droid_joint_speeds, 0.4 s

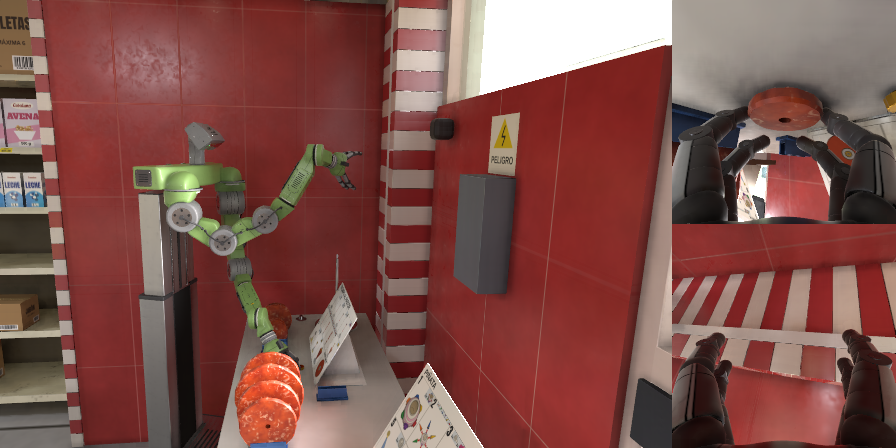R joints -20 55 50 44 72 -98 9, 648 177 772, 44 86 -26, 12 23 97, 126, tips 18 -74 147, 18 74 147, -18 74 147, -18 -74 147. L joints -53 3 34 36 -16 -44 -37, 486 -218 27, 59 -31 -74, 47 88 0, 74, tips 19 46 147, 18 -44 147, -18 -24 145, -18 23 144. Torso joints 769. Base. Camera 919 -1637 864, -18 97 -17, 98 19 1

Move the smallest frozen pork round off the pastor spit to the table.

[0.00, 0.00, 0.00, 0.00, 0.00, 0.00, 0.00, 0.00, 0.000, 0.000, 0.000, 0.000, 0.000, 0.000, 0.000, 0.000, 0.000, 0.000, 0.000, 0.000, 0.00, 0.03, -0.03, -0.02, -0.01, 0.02, 0.00, 0.53, 0.000, 0.025, 0.002, -0.003, -0.038, 0.005, 0.000, 0.004, -0.002, 0.000, -0.003, -0.002, 0.000, 0.000, 0.000, 0.000]
